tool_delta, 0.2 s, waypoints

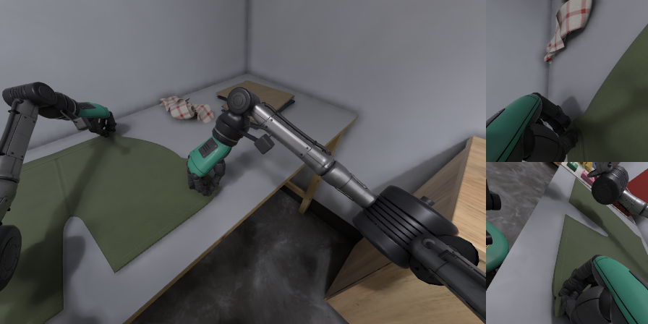R -79 367 272, 0 100 0, -87 0 -50, 0, tips 14 47 120, 20 56 125, 3 57 124, -13 52 122, -28 54 110. L -465 365 501, -30 94 16, -41 2 -91, 0, tips 20 -45 121, 21 -61 126, 4 -57 125, -12 -53 122, -28 -55 110. Base. Head 0 27. Camera 382, 0 71 71, 100 0 0

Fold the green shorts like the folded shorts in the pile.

R499499505500501500501t507529482i500478490m502489495r500500500l500500500 L501500508499500500500t501468480i499527488m500510494r500501500l500501500 B500500500
